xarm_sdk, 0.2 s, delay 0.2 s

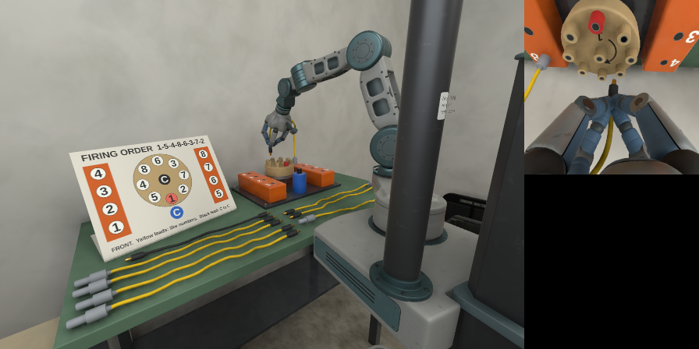R 677 66 207, 56 7 -83, 42 83 36, 1, tips 0 -7 160, 11 0 160, 0 13 158, -14 0 158. Base. Camera -284 476 355, 90 -33 -27, -36 -93 -5
arm.set_servo_cartesian([676.7, 66.4, 206.7, 156.6, 25.9, 142.6])
arm.set_gripper_position(3)
arm.move_thumb(0.0, -6.6, 159.6)
arm.move_index(11.2, 0.0, 160.3)
arm.move_middle(0.0, 12.9, 158.3)
arm.move_ring(-13.6, 0.0, 158.0)
base.move(0.0, 0.0, 0.0)

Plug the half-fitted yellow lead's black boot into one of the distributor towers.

arm.set_servo_cartesian([681.3, 78.9, 201.7, 156.0, 26.5, 142.2])
arm.set_gripper_position(0)
arm.move_thumb(0.0, 9.6, 150.5)
arm.move_index(-12.9, 0.0, 146.2)
arm.move_middle(0.0, -7.2, 147.2)
arm.move_ring(5.5, 0.0, 147.9)
